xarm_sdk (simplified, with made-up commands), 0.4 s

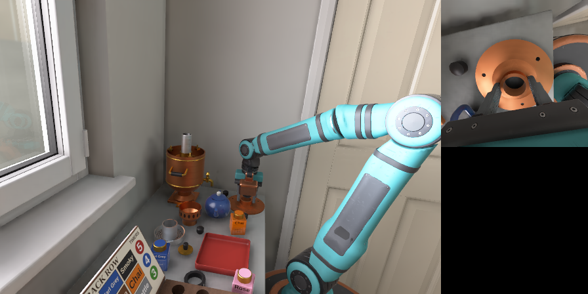R 389 -80 27, 0 0 -100, -88 -47 0, 54. Camera -66 806 558, 54 -79 -30, -81 -58 8
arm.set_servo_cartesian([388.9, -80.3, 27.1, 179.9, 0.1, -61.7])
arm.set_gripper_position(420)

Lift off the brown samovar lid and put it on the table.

arm.set_servo_cartesian([389.3, -79.4, 27.1, 179.8, 0.0, -61.7])
arm.set_gripper_position(573)
